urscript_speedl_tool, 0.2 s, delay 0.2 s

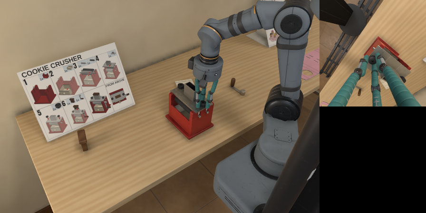R 160 709 808, -1 100 1, -90 0 -43, 27. Base. Camera 872, -1 67 74, 100 1 0

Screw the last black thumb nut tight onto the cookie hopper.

speedl(in_tool([0.003, 0.000, 0.000, -0.01, 0.00, 1.95]), a=5)
rq_move(209)
set_base([0.000, 0.000, 0.00])
